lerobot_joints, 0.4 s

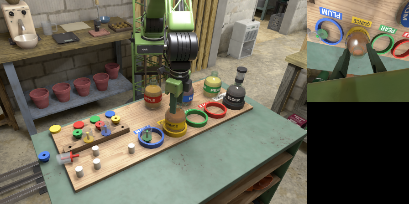R joints -1 45 88 1 48 -56, 948 11 118, -1 1 -100, -83 55 1, 46. Torso joints 649. Base. Camera 1640 -140 638, -81 8 -58, 8 100 2
{"j1.pos": -0.6, "j2.pos": 44.8, "j3.pos": 87.6, "j4.pos": 0.7, "j5.pos": 48.1, "j6.pos": -56.4, "grip.pos": 44, "t1.pos": 648.7, "forward.pos": 0.0, "left.pos": 0.0, "turn_left.pos": 0.0}

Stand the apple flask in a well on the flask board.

{"j1.pos": -0.5, "j2.pos": 43.4, "j3.pos": 87.5, "j4.pos": 0.7, "j5.pos": 49.4, "j6.pos": -55.9, "grip.pos": 47, "t1.pos": 648.8, "forward.pos": -0.1, "left.pos": 0.1, "turn_left.pos": 0.0}
